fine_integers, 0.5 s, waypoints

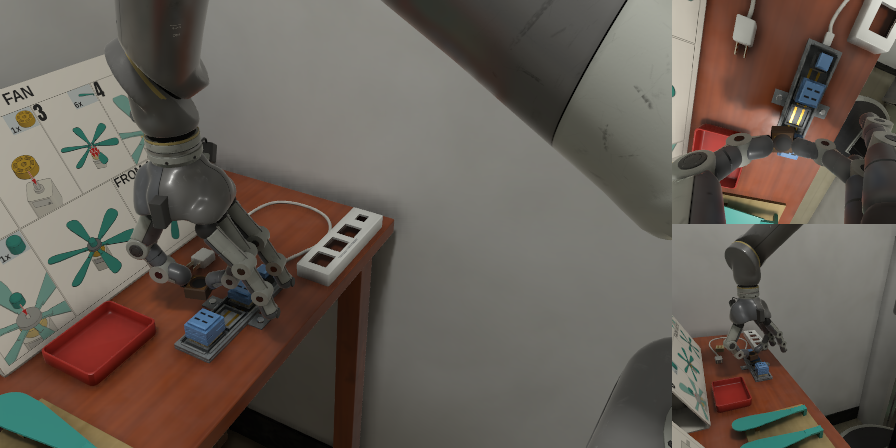R 640 -78 69, -5 -3 -100, -91 -42 6, 20, tips 0 -25 158, 30 101 174, 0 19 160, -30 99 174. Camera 151 319 547, 49 -69 -54, -81 -59 2
63968,-7794,6889,26006,-16672,-465,1991,0,-2451,15824,3034,10085,17412,0,1871,16023,-3034,9950,17351

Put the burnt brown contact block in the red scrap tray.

69360,-1256,5841,29871,-6117,-299,506,0,-1755,15507,3034,9810,17488,0,784,15508,-3034,9495,17654
